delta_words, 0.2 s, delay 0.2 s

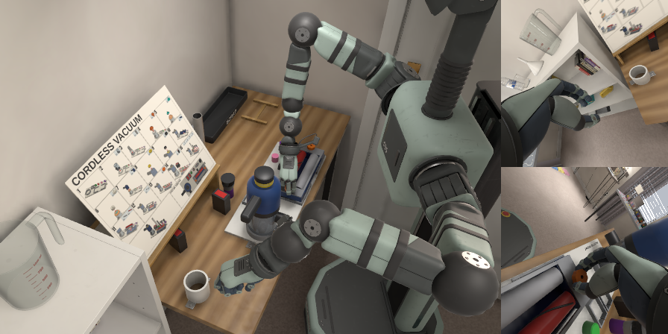R 124 1028 921, 2 100 5, -11 5 -99, 18, tips 7 23 104, 21 50 105, 7 56 105, -8 35 47. L -29 789 435, 1 100 1, 100 -1 2, 26, tips 13 -20 105, 20 -58 106, 6 -58 105, -9 -34 55. Base. Camera 1092, 0 71 70, 100 0 0

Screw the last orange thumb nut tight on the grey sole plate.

R right 1 up 2 tipaway 1 open 3t499498500i500502500m500501500r500500501 L right 0 open 1t500500500i500500500m500500500r500500500 B500500500
